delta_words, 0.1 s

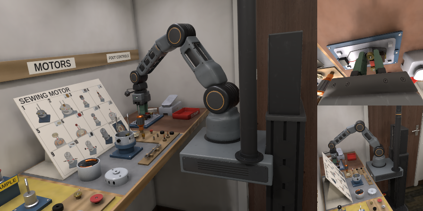R -117 316 1259, 0 100 1, 43 -1 90, 21. Base. Camera 1230, -2 23 97, 99 10 0

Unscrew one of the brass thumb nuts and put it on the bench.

R left 23 away 5 tipaway 0 close 1
